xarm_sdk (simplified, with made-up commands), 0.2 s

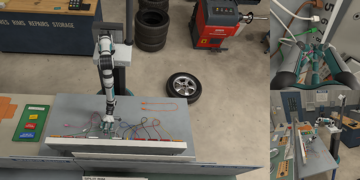R 679 42 939, 82 -13 -56, 36 -65 67, 5, tips 0 -15 145, 6 -6 141, 6 5 141, -3 9 142, -14 5 143. Base. Camera 1194 247 2393, -55 1 -84, -4 100 4
arm.set_servo_cartesian([679.2, 41.7, 939.0, 129.7, -29.1, 59.2])
arm.set_gripper_position(27)
arm.move_thumb(0.0, -14.9, 145.4)
arm.move_index(5.7, -5.5, 141.3)
arm.move_middle(5.7, 4.6, 140.7)
arm.move_ring(-3.5, 8.7, 142.0)
arm.move_little(-13.7, 4.8, 143.4)
base.move(0.0, 0.0, 0.0)

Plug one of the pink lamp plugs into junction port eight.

arm.set_servo_cartesian([683.9, 42.3, 924.9, 129.9, -29.2, 59.1])
arm.set_gripper_position(68)
arm.move_thumb(0.0, 9.7, 128.5)
arm.move_index(-17.2, 5.7, 120.4)
arm.move_middle(-9.5, -12.7, 121.1)
arm.move_ring(10.5, -13.9, 120.2)
arm.move_little(18.1, 3.7, 119.0)
